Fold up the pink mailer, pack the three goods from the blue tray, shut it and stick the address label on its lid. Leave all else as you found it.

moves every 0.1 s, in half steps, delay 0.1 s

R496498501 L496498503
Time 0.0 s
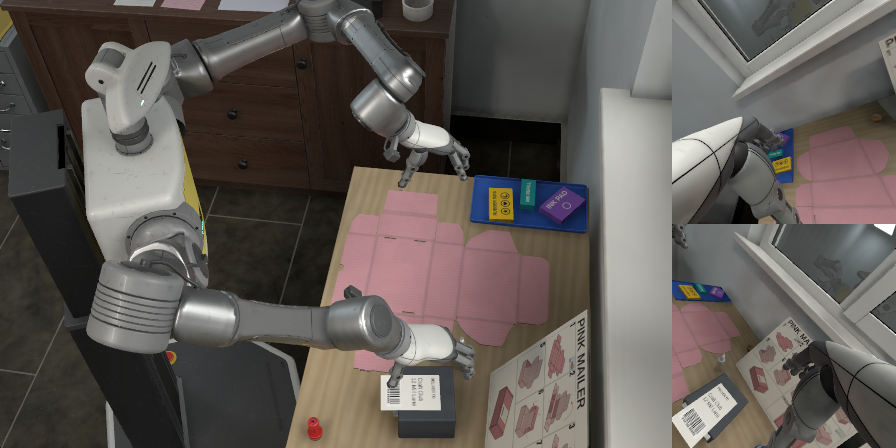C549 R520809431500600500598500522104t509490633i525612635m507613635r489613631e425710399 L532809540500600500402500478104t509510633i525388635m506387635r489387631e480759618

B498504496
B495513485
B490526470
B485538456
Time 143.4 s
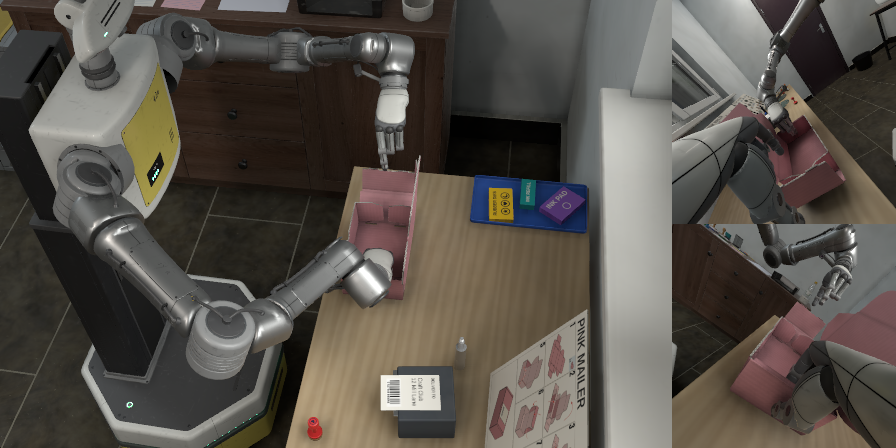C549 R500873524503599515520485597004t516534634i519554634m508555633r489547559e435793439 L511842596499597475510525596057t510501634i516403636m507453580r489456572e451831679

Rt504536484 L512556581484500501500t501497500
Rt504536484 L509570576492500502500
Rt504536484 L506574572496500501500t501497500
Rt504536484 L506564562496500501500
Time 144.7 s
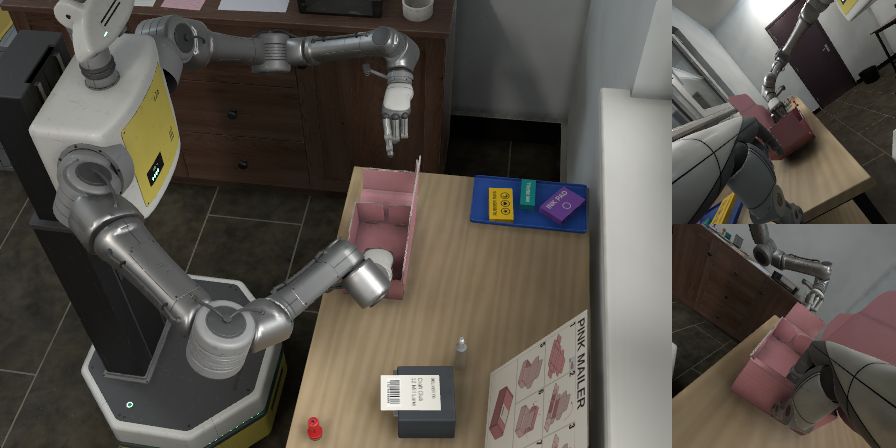C549 R500873524503599515520485597004t516534634i519554634m508555632r489547559e435793439 L515862621497591460510540591051t511495634i516403636m507453580r489456572e439836685

Rt503536484
Rt503536484
Rt503536484
Rt503536484 Lt500501500i500499500m500500501
Rt503536484 Lt499504500i503494500m499498516
Rt503536484 Lt498510500i506489500m499485538
Rt503536484 Lt498513500i506488500m500451550
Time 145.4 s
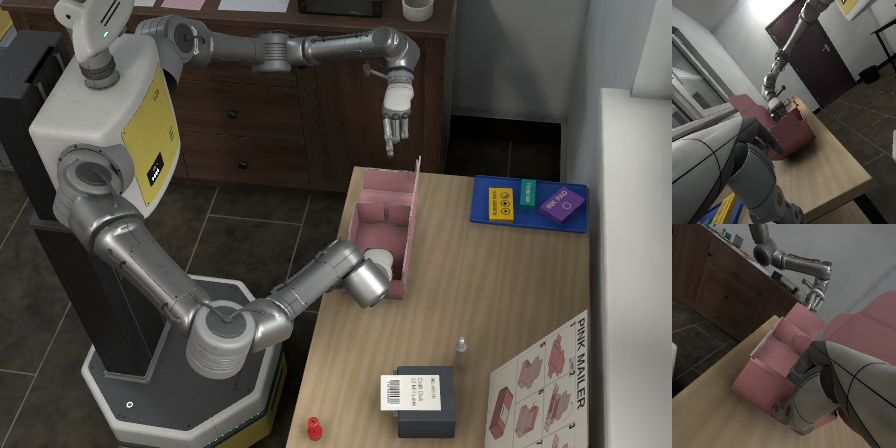C549 R500873524503599515520485597004t516534634i519554634m508555632r489547559e435793439 L515862621497592460510540591055t511497634i518399636m506453590r489456572e439836685

Rt503536484 Lt498511499i506494500m501440536
Rt503536484 Li504495499m501457515
Rt503536484 Lm501477501
Rm497490494
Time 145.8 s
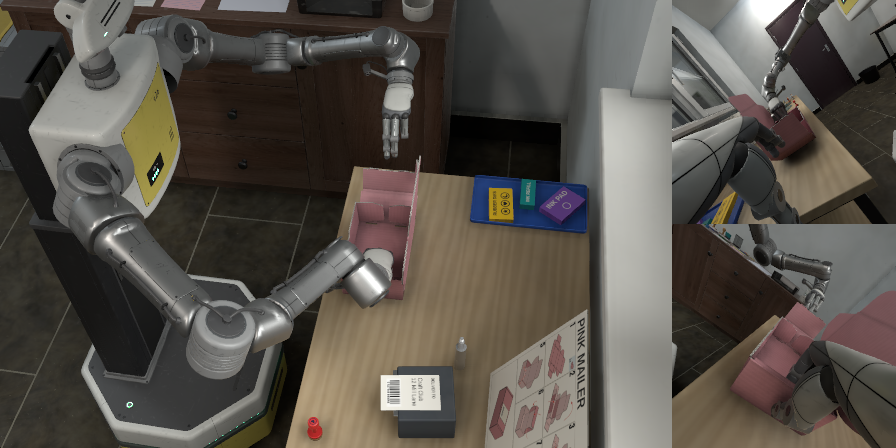C549 R500873524503599515520485597004t516534634i519554634m508555632r489547559e435793439 L515862621497592460510540591102t509510633i525389635m506394635r489456572e439836685

Rt503536484 Lt500497501i500502501m500501500
Rt503536484 L500496484500502500500t501494501i500506501m500506501
Rt503535484i502483492m500488493 L504492462500504500500t501494501i500506501
Rt502534485 L499490441500504500500t501496500i500502500m500505500
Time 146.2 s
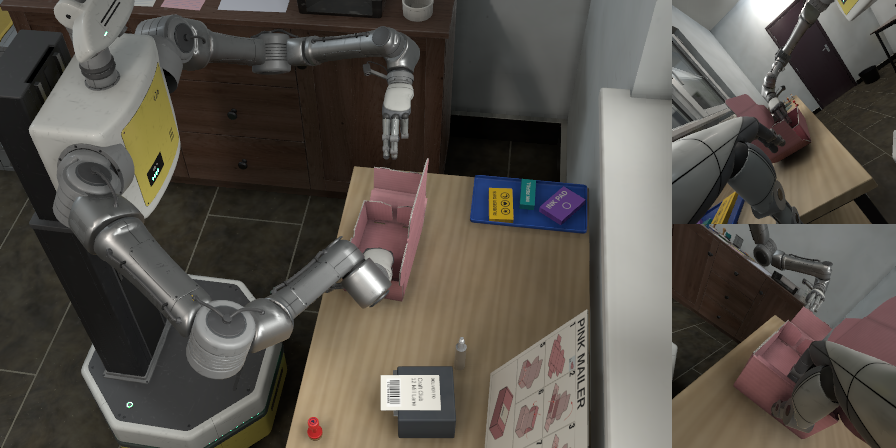C549 R500873524502599515520485597003t516536634i519556634m504555632r489547559e435793440 L515861619496591460511540591096t509506634i525394637m507394636r489456572e441837683

Rt502534485 L490490428t501497499i500497498m500504499
Rt502535485i495482491 L485488423502500500500t501497500i500495498m500504500
Rt502535484m503488493 L483486422504500499500t501496500i501494498m500505500
Rt502535484i494481490 L485484421506500499500t501494500i501490497m500505500
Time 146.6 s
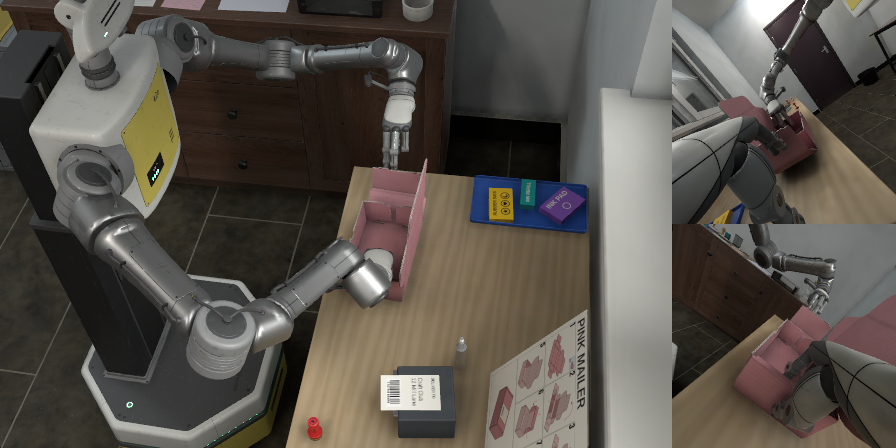C549 R500873524502599515521485597003t516535634i527555635m502555632r489547560e435793439 L514860606495592460512540591088t510502634i525398638m507398635r489456572e443839679

Rt502535484i494481490m501489494 L485482421508500498500m500505500
Rt502535484m497493496 L486482425508500498500t501495500m500505500
Rt503535484m499491495 L485484430510500498500t501495500m500505500
Rt503535484m502487493 L486490436510500498500t501495500m500505500
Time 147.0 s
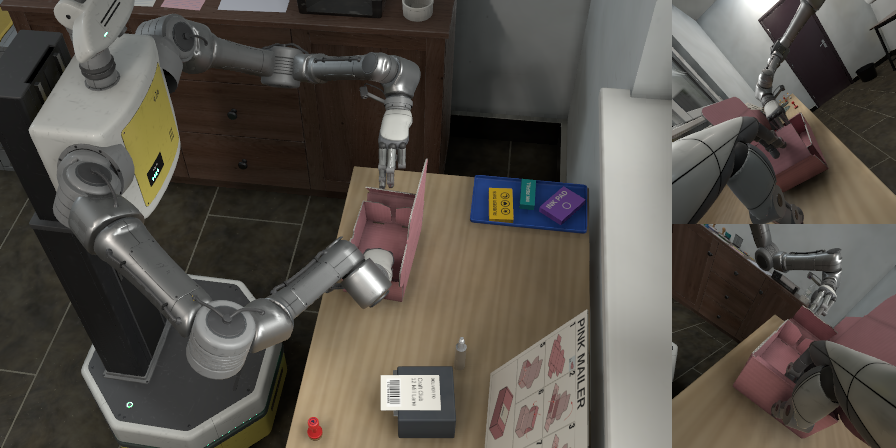C549 R500873524502599515521485597004t516535634i525555635m504555633r489547560e435793439 L511856589496594466513534593080t511495634i526392636m507405635r489456572e448840672

Rt503535484m500489494 L488496443508500498500t501495500m500505500
Rt503535485m498492496 L489506451508500498500t501495500m500505500
Rt503535485i496480490 L490510455510500498500t501495500m500505500
Rt503535484i496480489m499490494 L492514463508500498500t501496500m500505500
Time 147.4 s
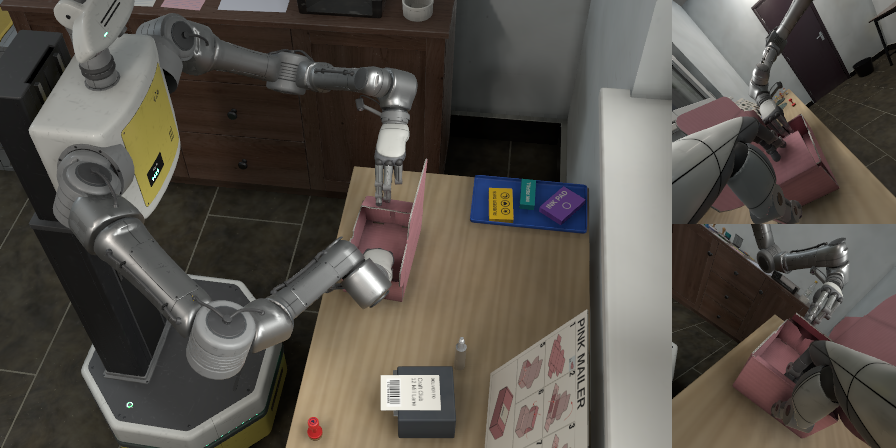C549 R500873524502599515521485597004t516535634i525555635m506555633r489547560e435793439 L508857578497596473513527595070t512489634i526392636m507412635r489456572e452840666

Rt503535484 L493516469506500499500t501496500m500505500
Rt503534484 L494518475504500499500m500505500
Rt503535485i497480490m500489494 L496520480503500497500t501497500i500496499m500505500
Rt503535485 L497520486503498497500t500497500m500504500
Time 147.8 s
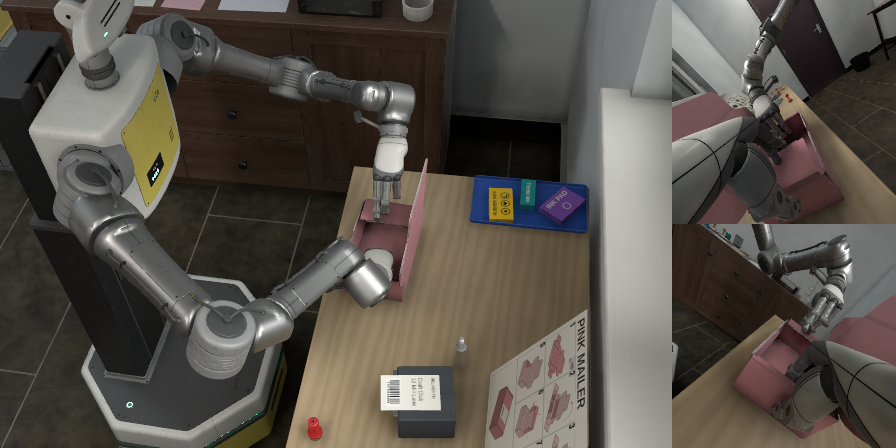C549 R500873524502599515520485597004t516535634i523555634m505555633r489547560e435793440 L507860572497597477513523596063t513484634i526392636m507419635r489456572e453841663

Rt503535485 L496522493m500504500
Rt503535484i496479488 L498522498t500497501m500504501
Rt503535484 L498522502m500504501e494512489
Rt503535484 L500520502t500497500m500498500
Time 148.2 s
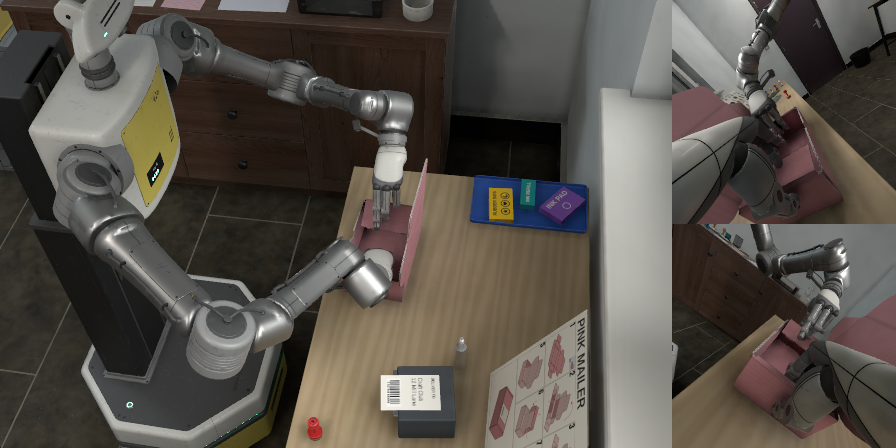C549 R500873524502599515520485597003t516535634i524555635m505555633r489547560e435793440 L507865570499598478513522597059t513482634i526388635m506425635r489456572e452843662

Rt503535484i496479489 L501520504t500499499i500501500m500501499
Rt503535484 L501518506498500500500t500495499i500504501m500503499r500500498
Rt503535484 L500514508t500495499
Rt503535485 L500512508496500501500t500496500r500500497
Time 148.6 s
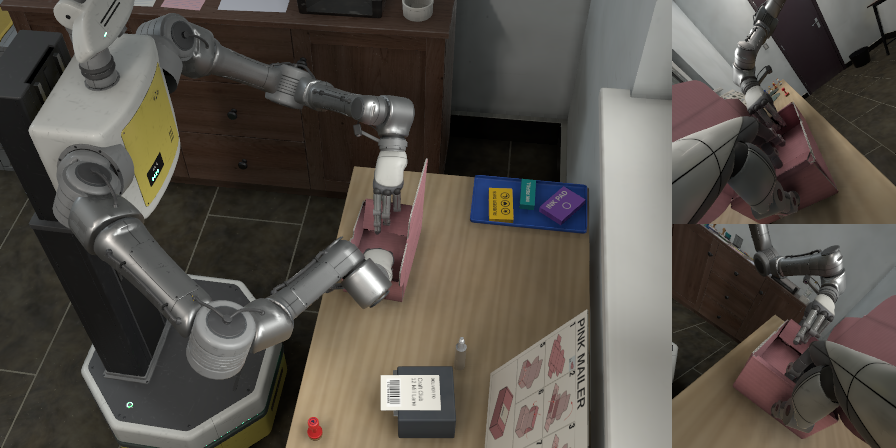C549 R500873524502599515520485597004t516535634i524555635m505555633r489547560e435793440 L508869571498597477513523597054t514479634i526391636m506426634r489456571e450845661

Rt503535485 L500510508496500501500t500496500i500502501m500504500
Rt503535484m501489493 L499508506496500501500t500497500
Rt504535484 L501506506496500501500t500497500i500502501
Rt504535485m500491495 L502506508496500501500t500498499i500502500
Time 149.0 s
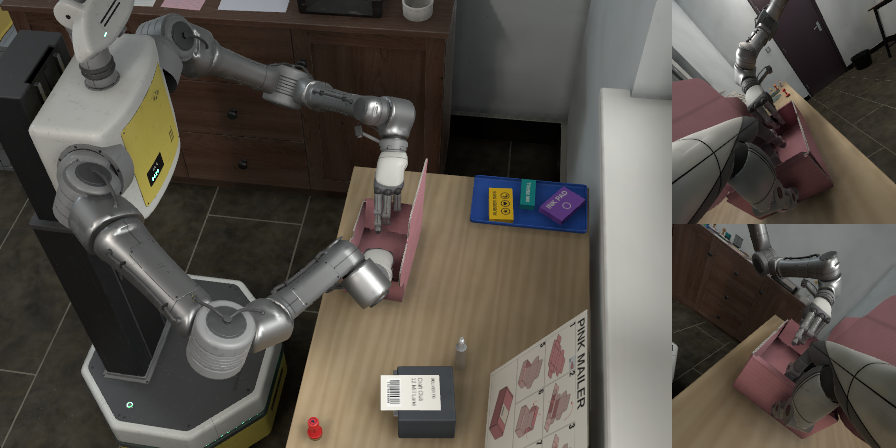C549 R500873524502599515520485597003t516535634i524555635m508555633r489547560e435793440 L508871572498597474513526596048t514475634i526393636m506428635r489456568e449846662

Rt504535485m497496499 L500506508496500501500t499498499m500504499
Rt504535484m497496498 L500506510494500501500t499498500i500501500
Rt504534485m498493497 L500506510t499499500m500505499
Rt504534485m499490495 L500506510496500501500t499499500i500501500
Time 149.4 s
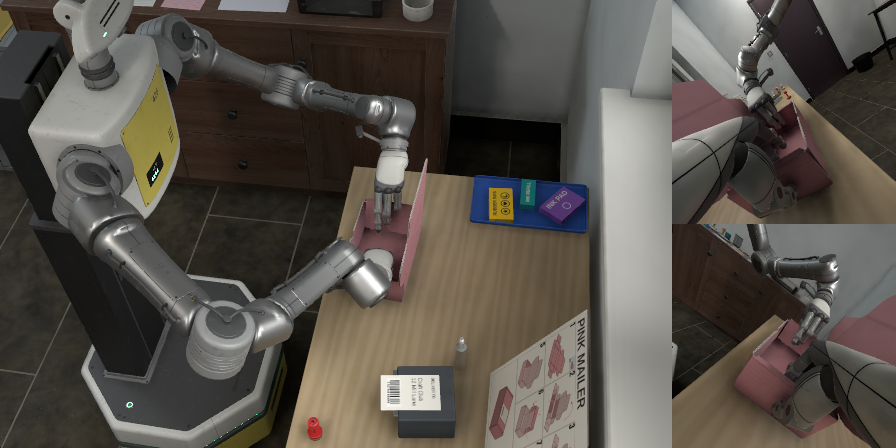C549 R500873524502599515521485597004t516536634i524556635m507556633r489547560e435793440 L508871573498596471513529595046t515473633i526395637m507427635r489456568e448846663

Rt504534485m499490494 Lt499500500
Rt504534485m499491495 L501506506t499499500
Rt505534485 Lt499497500i500502500m500508498r500500499
Rt505534485 Lt500496499m500509497
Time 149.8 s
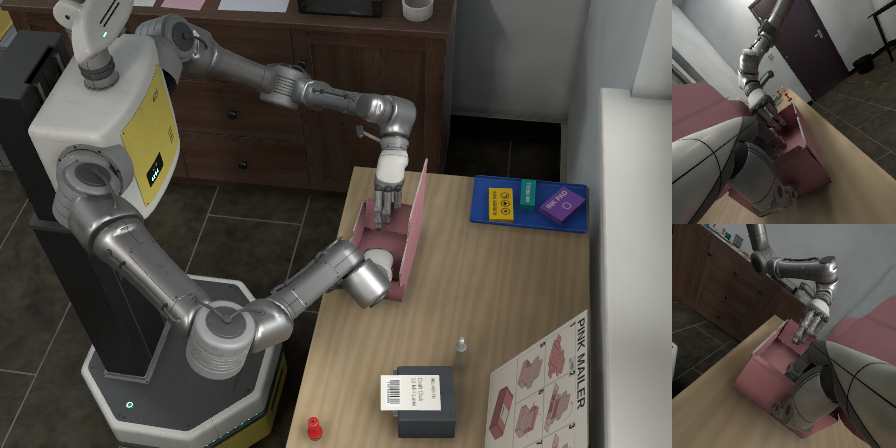C549 R500873524502599515520485597004t516536634i524556635m507555633r489547560e435793440 L508871574498595469514531594045t515472633i525396637m507425636r489456568e447846663

Rt505534485 Lt500495499i500503500m499510497
Rt505534485 Lt500494499i500503500m499511497r500501499
Rt505534485 Lt500494499i500503500
Rt505534485 Lt500493498i500503500m500512496
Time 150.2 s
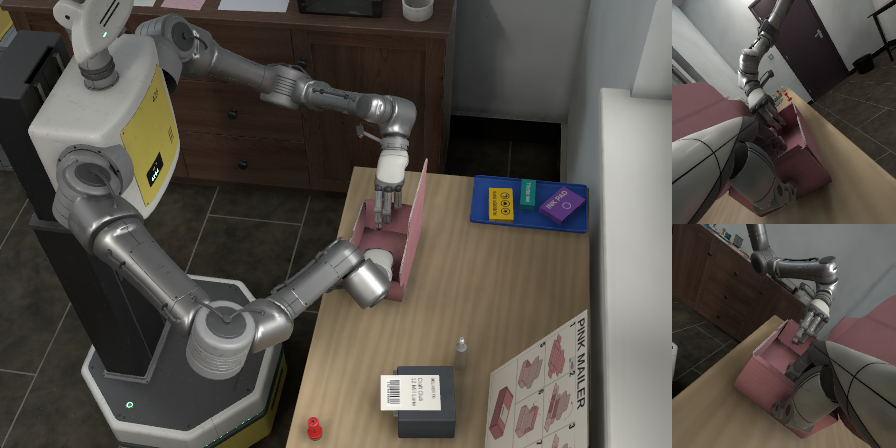C549 R500873524502599515520485597004t516536634i524556635m507555633r489547560e435793440 L508871574498595470514530594037t516468633i525400637m507428636r489455567e447846663

Rt505534485 Lt500492498i500504500m500512496r500500499
Rt505534485 Lt500491498i500504500m500513496
Rt506534485 Lt500489497i500504500r500500499
Lt500488497i500504500m499513495r500501499
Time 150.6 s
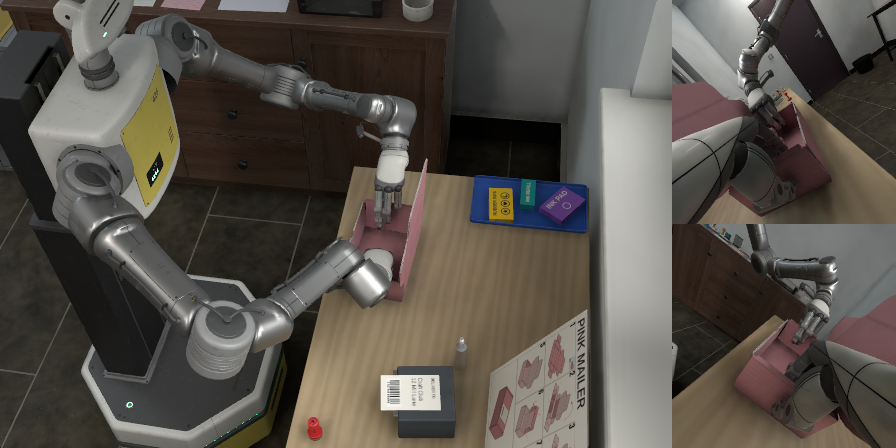C549 R500873524502599515520485597004t516536634i524556635m507555633r489547560e435793440 L508871574498595470514530594033t516466633i525404637m507430636r489455566e447846663

L499506504t500487496i500504500m499515494
L499512506498498502500t500486496i500504500m498516494r500501498
L500518508t501484495i500504500m498517494
L499526506503498503500t501483494i500504499m499518493
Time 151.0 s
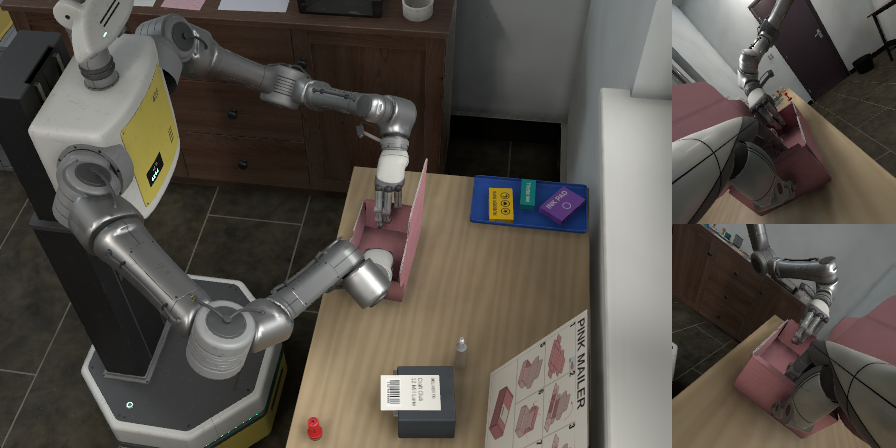C549 R500873524502599515520485597004t516536634i524556635m507555633r489547560e435793440 L508871574498595469514531594028t516465633i525409637m507431637r489454565e447846663

L499532504509498502500t501481494i499504500m499519493r500501498
L498538502513498503500t502479493i499505499m499520492
L498544500513498505500t502479493m498521492
L498546500513496505500t502478492i500503499
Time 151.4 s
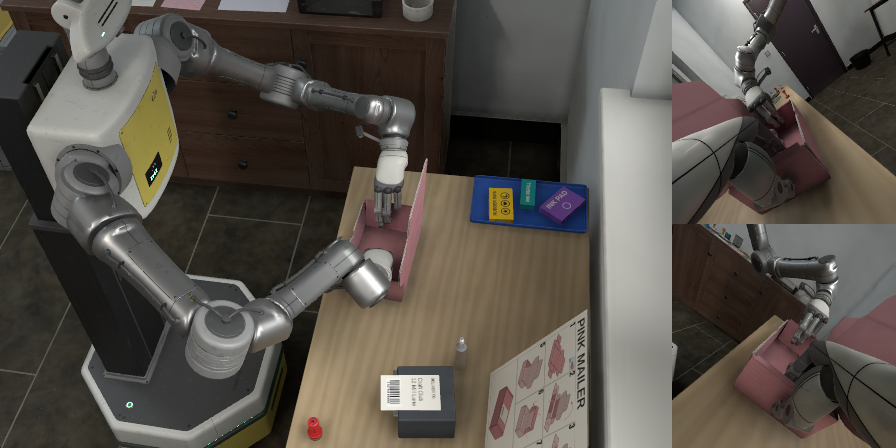C549 R500873524502599515520485597004t516536634i524556635m507555633r489547560e435793440 L509872574500596473515526595024t516464632i524414636m507433637r488453563e448845663

L498546500511496506500t502477492i500502500m499519492r501502500
L498536502504498509500t502476491
L499522504494498511500t502475490i500502500m499515492
L497512507490496512500t502474490i500502500m498515492
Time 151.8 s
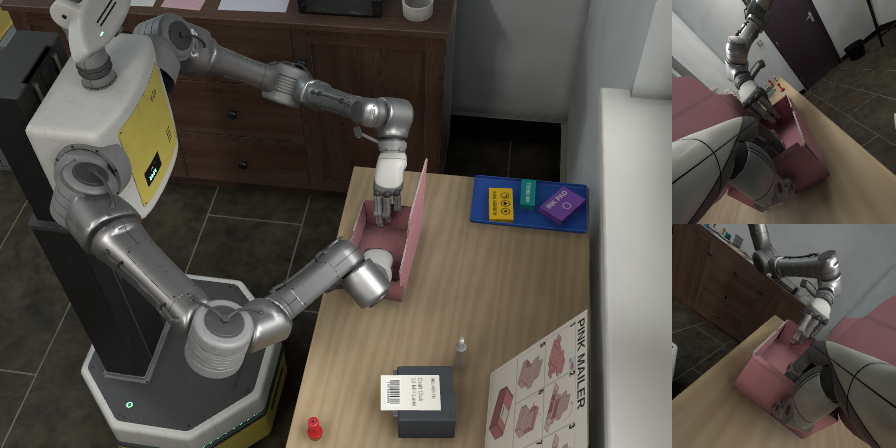C549 R499873524502599515520485597004t516536634i524556635m507555633r489547560e435793440 L509872574503598480515519597018t516463632i524418636m508439636r489452562e450844662

L497504507490496510500t503473489i500502500m498516491r500502499
L497504505t503473489i500502500r500501499
L497504503495498507500t503472488i500502500m496518490
Lt504466486i499508498m495524489r500501498
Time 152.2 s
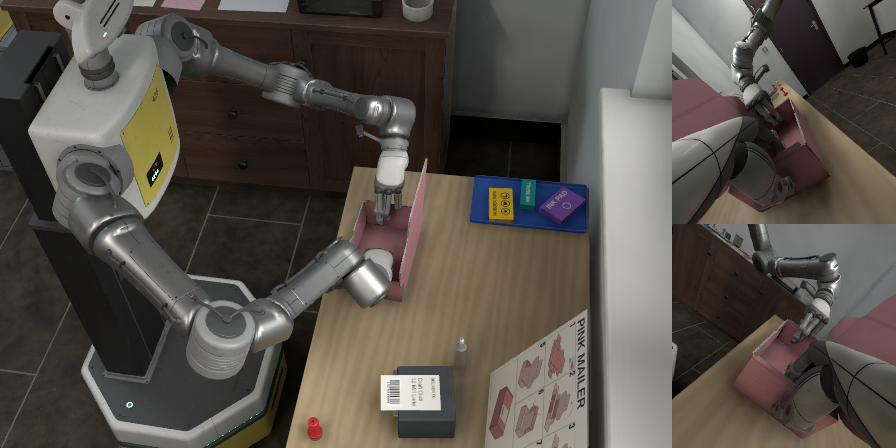C549 R500873524502599515520485597004t516536634i524555635m507555633r489547560e435793440 L509872574499597476515524596016t517462632i525420636m510438636r489452563e449845663

L498504500497498505500t504467486r500501498
Lt504467485m502525487
Lt503468485i500501500r500501498
Rt508534485 Lt503469485
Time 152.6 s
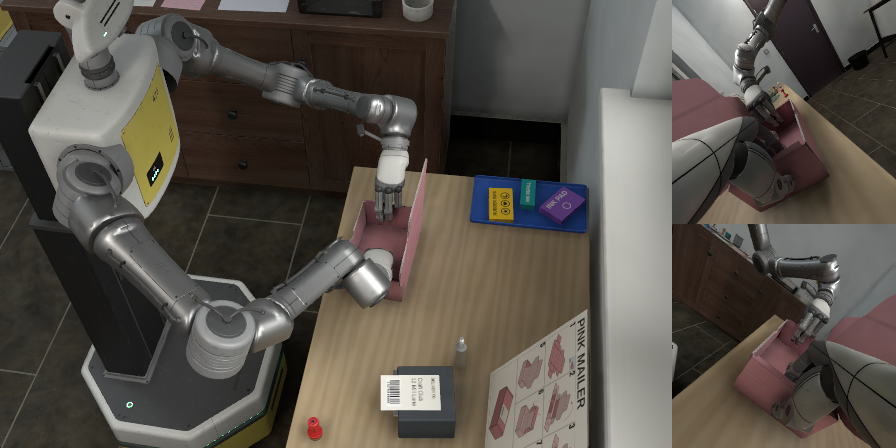C549 R500873524502599515521485597004t516535634i524555635m507555633r489547560e435793440 L509871575498597474515526596011t517460633i524427634m507438638r488453562e449845663

Rt508534485 Lt503469485
Rt509534485 L498506498t503468485
Rt509534485 L498514498t503469485
Rt509534485 L498522498t503469485
Rt509534485m499491495 L498530498t503468485
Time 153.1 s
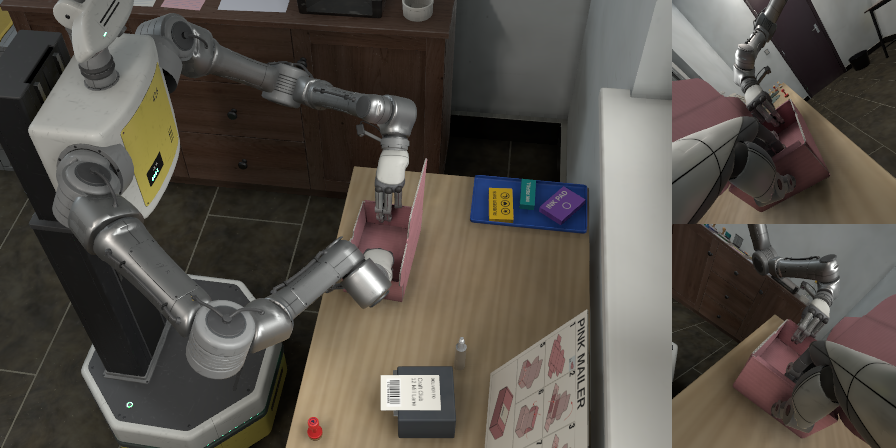C549 R500873524502599515521485597004t516535634i524555635m507555633r489547560e435793440 L509872575499597474515526595010t517460633i524427634m507439637r488453562e449845663

Rt509534485 L498538498t504468485m498523487
Rt509534485 L498542498t504468485
Rt509534485 L497546497t504468485
Rt509534485 L497550497t504469485
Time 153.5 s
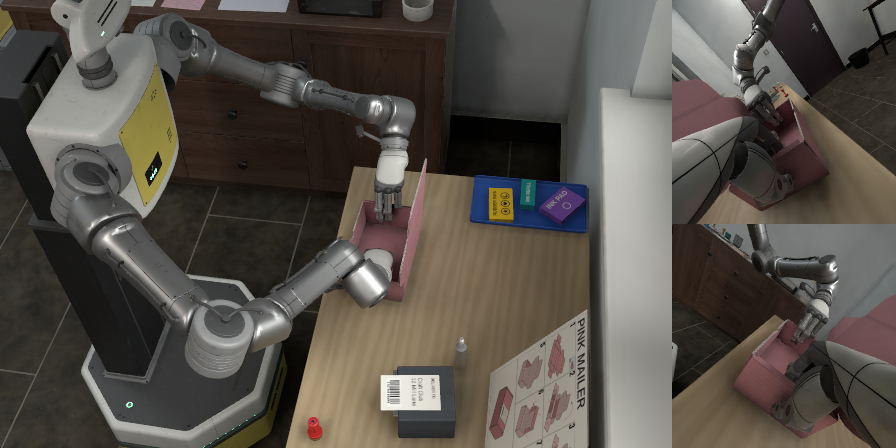C549 R500873524502599515521485597004t516535634i524555635m507555633r489547560e435793440 L509872575500596474515526595009t517459632i524427634m506439638r488452563e448845663

Rt509534485 L497552495t503469486r501501498
Rt510534485 Lt503470486
Rt510534485 Lt503470486r500501498
Rt510535485 L497540497t503470486
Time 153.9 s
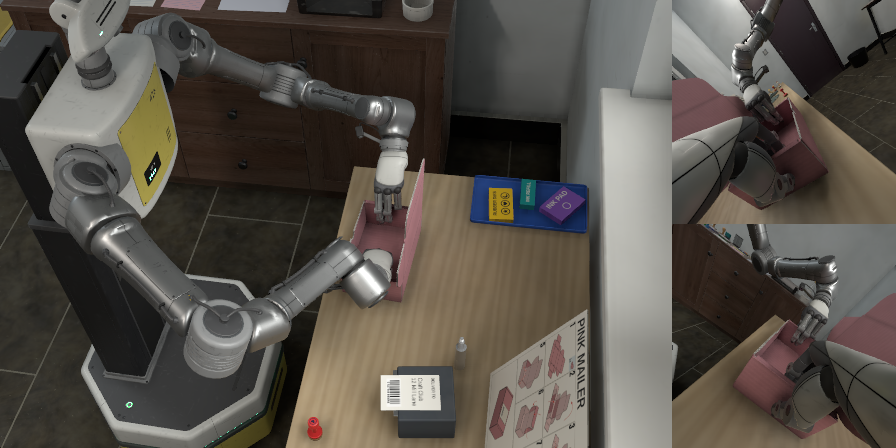C549 R499873524502599515521485597004t516535634i524555635m507555633r489547560e435793440 L509873575501596474516526595009t517458632i524427634m506439638r489452563e448845663

Rt510535485 L495530497t503470486r500501499
Rt510535485 L495520495t503470486
Rt510535485 L495512495t503470486
Rt510535484 L495510495t503470486
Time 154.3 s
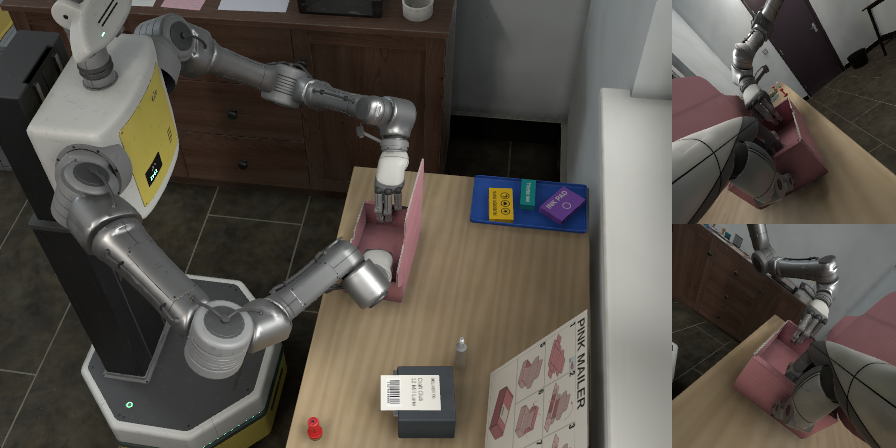C549 R499873523502599515521485597004t516535634i524555635m507555633r489547560e435793440 L509872575499597474515526595009t517458632i524427634m506438638r488452563e449845663

Rt510535484 Lt503470486
Rt510535484 Lt503470486r500501498
Rt511535484 Lt503470486
Rt508526490i497484492m499494496 Lt503470486
R497500505t503510498i499495498m500498499 Lt503470486
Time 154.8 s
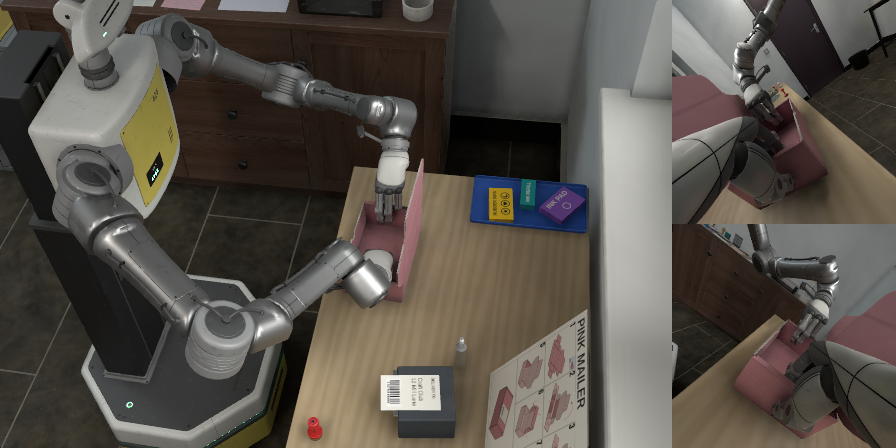C549 R499873523502599515521485597004t516535634i523555635m507555633r489547560e435793439 L509872575498597474515526596009t517458632i524427634m506438638r488452563e449845663

R499498504t500499500i501500500m500501500 Lt503470486
R499496504i503501500 Lt503470486
R497494503t500500499m500501500 Lt503470486
R496492501i501502500m500502500 Lt503470486
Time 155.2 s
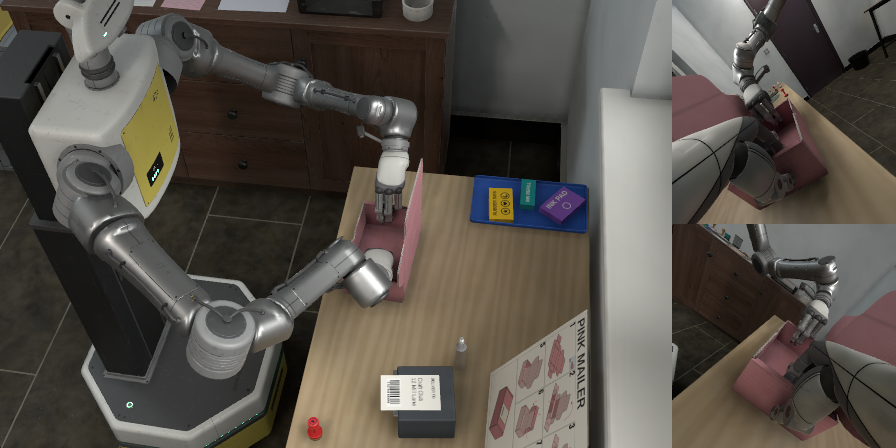C549 R500873524502599515521485597009t515531635i524556635m507556633r489547560e435793440 L509872574498597474515526596009t517458632i524427634m506438638r488452562e449845663

R498488500t500500499i501503500m500503500 Lt503471486
R498482502t500498499i501510500m500509501r500499503 Lt503471486
R498472502t499496500i501514501m500513502r500499506 Lt503471486
R498454498t499493500i501515501m500515502r500499506 Lt503472486
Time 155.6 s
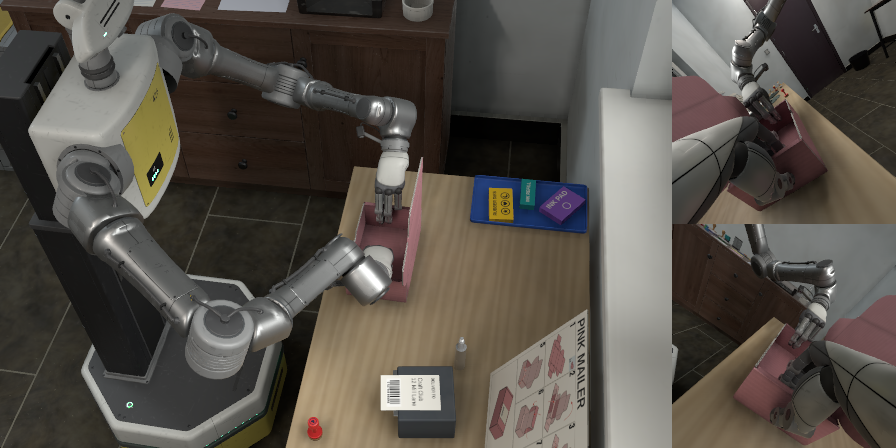C549 R499869524502599515521485597022t515527634i525565635m507565634r489546563e434791439 L509872574498596474514526595008t518457632i524427634m506437638r488452562e448845663

R499438496498500500500t498490500i500513501m500514502r500499506 Lt503472486m499526485
R498426502492504502500t499493499i500510500m499510500r500498505e505442497 Lt503472486
R495426515486508503500t500498500m499506500e516426507 Lt503472486
R494430528480512504500t500502500r500499502 Lt503473487r501501498
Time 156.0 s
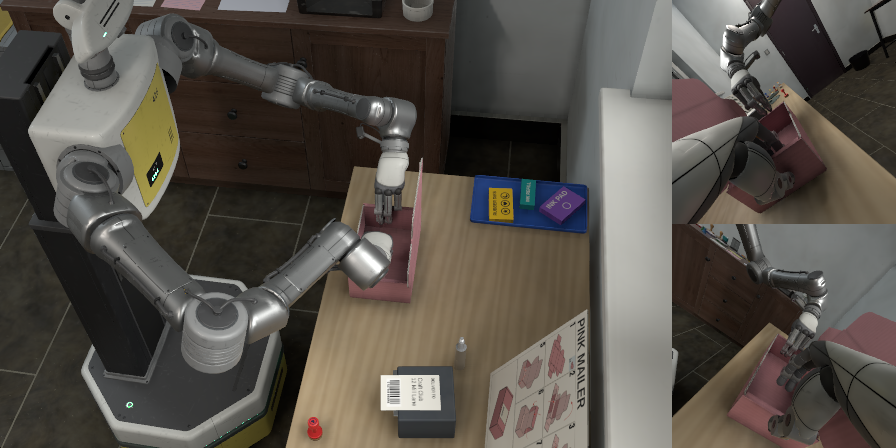C549 R499855524501599510523490597044t513519634i525579635m507579635r489544570e435779438 L508872574498596474514526595007t518456632i524427634m506437638r488453562e448846663

R493444534479516507500 Lt502474487
R497466525485512505500 Lt502474487
R498488511 Lt502473487
Lt502474487
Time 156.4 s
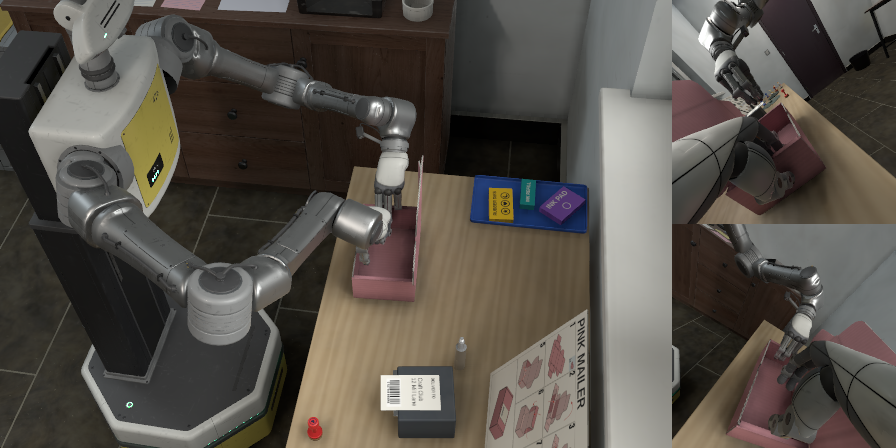C549 R498847529498600500531501595043t514521634i525580635m506580635r489543571e439769441 L508872574499596473515527595007t518456632i524427634m506438638r489453561e449846663

Lt502473487
Lt502473487
Lt502473487
Rt500499500i500502500m500501500 Lt502473487
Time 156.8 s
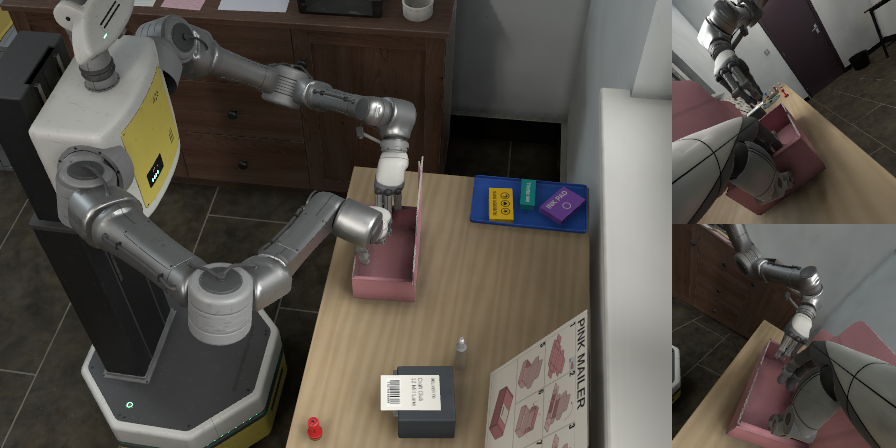C549 R498847528498600500531501595043t514521634i525580635m506580635r489543571e439769441 L508872574499596474515526595007t518456632i524427634m506438638r489453561e449846663

Rt499493501i500510502m500506501r500499506 Lt502474487
Rt497482502i500521502m500516502r499502528 Lt502474487
Rt496477500i499523500m500524501r498523552 Lt502474487
Rt496477498i499521498m500524500r498560552 Lt502474487
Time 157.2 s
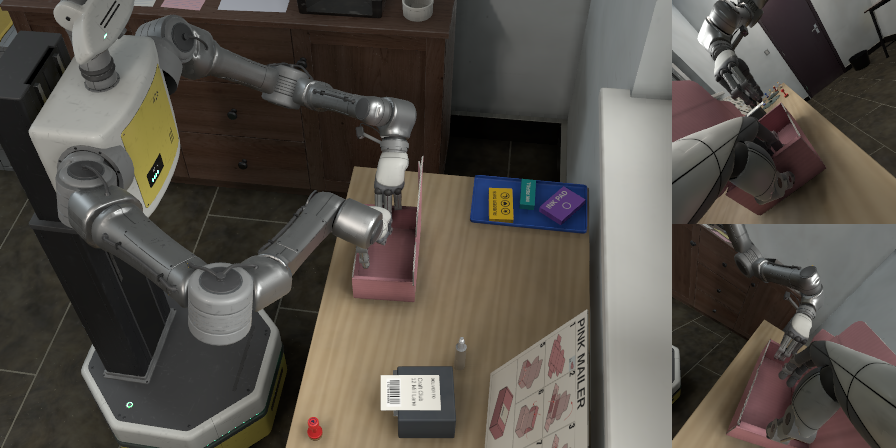C549 R498847528498600500531501595077t511505636i525600637m507595637r488545601e439769441 L508872574499596474515526595007t518456632i524427634m506438638r489453561e449846663

Rt498485497m500517498r499561531 Lt502474487
Rr501542508 Lt502474487
Rr501520499 Lt502474487
Lt502474487
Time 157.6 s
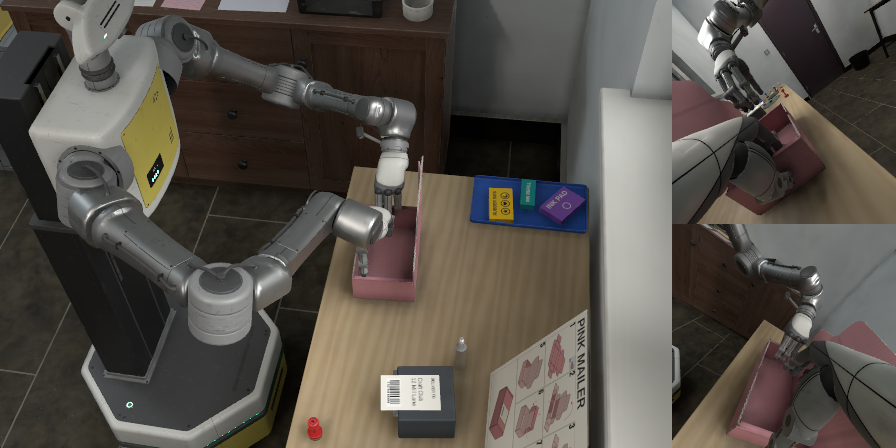C549 R498847528498600500531501595104t509490633i525612635m507612635r488606633e439769441 L508872574499596474515526595007t518456632i524427634m506438638r489453561e449846663

R506492501499494494500t501506501i500495500m500496500r501497499 Lt502474487
R516482499497484486500t501510501i500491500m500492500r501490499 Lt502474487
R525472494498476480500t501507500i500489500m500490500r500490499 Lt502474487
R527470494497472476500t501504500i500495500m500495500r500497500 Lt502474487
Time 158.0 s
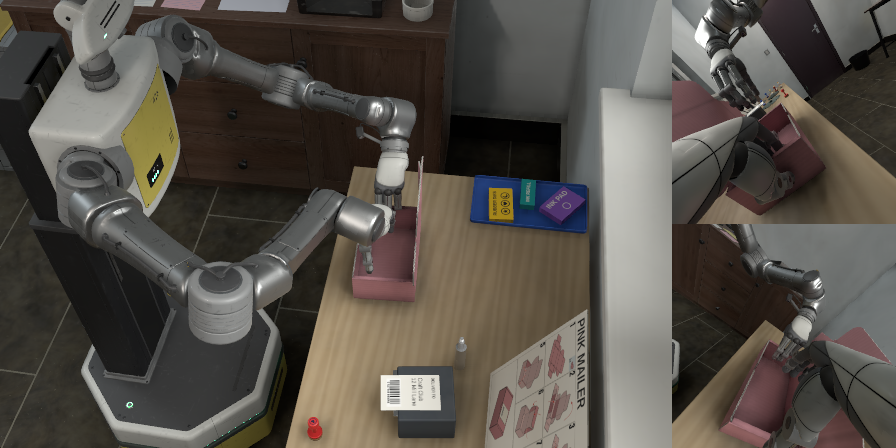C549 R501845528505600499524500597092t510497634i524604635m507607635r489603631e439769442 L508872574499596474515526595007t518456632i524427634m506438638r489453561e449846663

R529472494497472476500t501504500i500497500m500495500r500498500 Lt502474487
R529472494497474476500t500505500i500497500m500499500 Lt502474487
R531472491497472478500t500513501i500492501m500496500r500498500 Lt502474487
R532472487498470482500t500501500i500499500m500499500e505502505 Lt502474487
